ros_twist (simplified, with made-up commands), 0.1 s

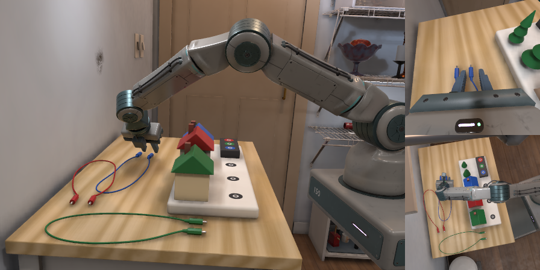R 620 -326 39, -23 -67 -71, -95 33 0, 30. Base. Camera 608 735 352, -14 -96 -24, -99 13 5

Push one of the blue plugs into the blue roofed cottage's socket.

twist: {linear: {x: 0.004, y: -0.021, z: -0.014}, angular: {x: 0.00, y: 0.00, z: 0.00}}
gripper: {position: 0.030}
cmd_vel: {linear: {x: 0.000, y: 0.000}, angular: {z: 0.00}}
